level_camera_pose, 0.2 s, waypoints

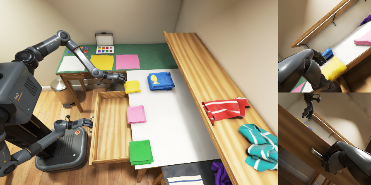R -337 1018 491, 72 69 8, 69 -72 8, 0, tips 17 45 121, 24 55 123, 6 53 123, -14 58 120. L -116 848 799, 52 85 5, -85 52 -8, 60, tips 17 -8 124, 27 -85 124, 6 -85 124, -16 -85 121. Base. Camera 1721, 4 77 64, 100 -5 0
R416755373572569508569428508000t500500500i500500500m500500500r500500500 L471712450552585505415552492060t500500500i500500500m500500500r500500500 B500500500

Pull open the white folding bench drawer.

R414754372572568508568427507000t505527485i499484493m500495497r500496499 L471711450551586505415552493060m500499500
